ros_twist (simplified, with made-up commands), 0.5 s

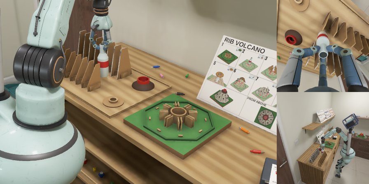R 437 295 987, 1 0 -100, -1 100 0, 18, tips 0 -16 144, 15 10 145, -15 9 146. Base. Camera -452 -856 1567, 61 63 -49, 73 -69 3

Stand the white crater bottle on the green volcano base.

twist: {linear: {x: 0.004, y: -0.276, z: 0.031}, angular: {x: 0.00, y: 0.00, z: 0.00}}
gripper: {position: 0.033}
thumb: {thumb_x: 0.000, thumb_y: -0.001, thumb_z: 0.004}
index: {index_x: 0.000, index_y: 0.000, index_z: 0.000}
middle: {middle_x: 0.000, middle_y: 0.000, middle_z: 0.000}
cmd_vel: {linear: {x: 0.000, y: 0.000}, angular: {z: 0.000}}
